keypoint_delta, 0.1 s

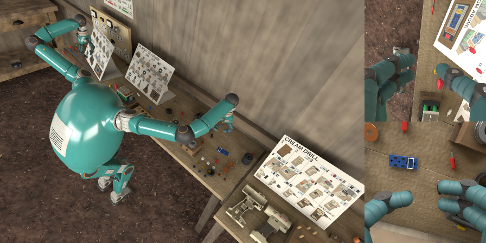R 327 902 796, 0 100 -1, -93 0 36, 27, tips 0 -23 129, 12 22 131, -12 22 131. L -578 840 1369, 0 100 -1, 63 1 77, 26, tips 0 22 146, 12 -21 146, -12 -21 147. Base. Camera 1075, 8 73 68, 99 -11 0

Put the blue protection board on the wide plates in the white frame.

R519544489496499498507500502t500499500i500500500m500500500 L500500500497500496503500503t500500500i500500500m500500500
